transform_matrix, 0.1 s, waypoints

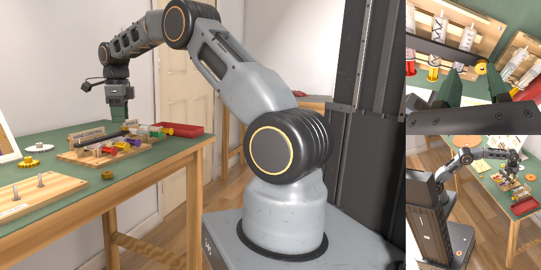R 325 -511 99, -3 -2 -100, -22 -97 3, 41. Base. Camera 325 390 259, -28 -93 -24, -96 28 1
matrix: 0.975 -0.221 -0.032 0.325 -0.222 -0.975 -0.024 -0.511 -0.026 0.030 -0.999 0.099; gripper: 0.041
base: 0.000 0.000 0.000

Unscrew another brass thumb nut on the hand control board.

matrix: 0.896 -0.443 -0.001 0.317 -0.443 -0.896 -0.012 -0.523 0.005 0.011 -1.000 0.093
base: -0.001 0.000 0.000
